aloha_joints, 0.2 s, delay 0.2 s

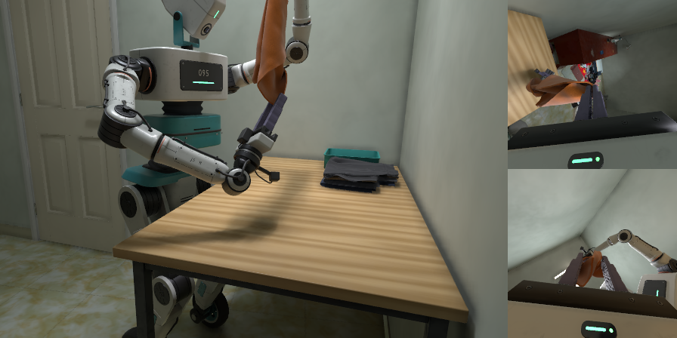R joints 61 36 -93 75 41 84 9, 486 -60 1096, 0 68 74, -84 40 -36, 45. L joints 109 16 -33 72 98 -94 89, 456 -10 1426, 26 -83 -50, 15 -48 87, 4. Torso joints 345. Base. Camera 997 -857 1120, -58 79 -22, 80 59 2
[1.907, 0.285, -0.572, 1.263, 1.716, -1.641, 1.551, 0.03, 1.058, 0.626, -1.621, 1.305, 0.724, 1.460, 0.151, 0.35, 0.345, 0.000, 0.000, 0.000]

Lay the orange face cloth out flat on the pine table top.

[1.907, 0.285, -0.572, 1.263, 1.716, -1.642, 1.549, 0.00, 1.058, 0.627, -1.621, 1.306, 0.724, 1.459, 0.151, 0.25, 0.345, 0.000, 0.000, 0.000]
